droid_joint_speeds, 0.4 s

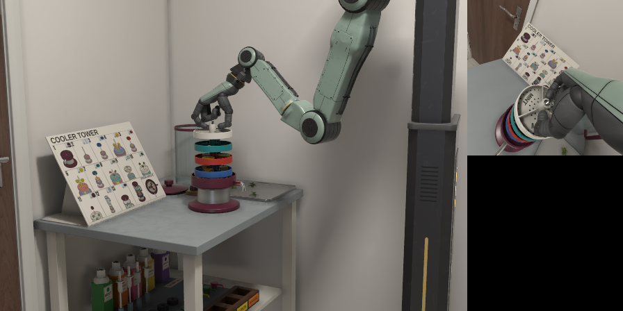R joints 24 15 116 22 -99 -20, 586 -122 260, -1 8 -100, 99 13 0, 19, tips 22 29 129, 24 81 130, 8 53 79, -13 50 71. Torso joints 760. Camera -238 1842 548, 35 -92 -17, -93 -36 -1

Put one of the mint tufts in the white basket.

[0.10, 0.09, -0.04, 0.06, -0.08, -0.05, 0.84, 0.000, 0.006, 0.000, 0.000, 0.000, 0.000, 0.000, 0.000, 0.015, 0.000, -0.003, 0.011, 0.000]
